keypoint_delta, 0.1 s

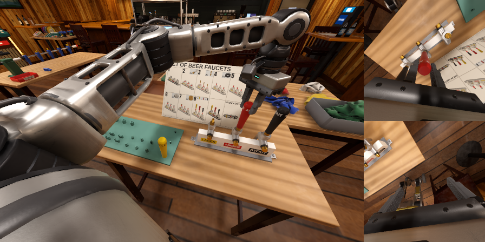R 423 144 35, 0 100 0, 82 0 -57, 110. L 219 234 327, 0 100 0, -37 0 93, 30. Base. Head 34 42. Camera 454, 0 67 74, 100 0 0

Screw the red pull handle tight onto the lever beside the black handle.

R500499500 L500501500514500474486500526 B500500500 E499500
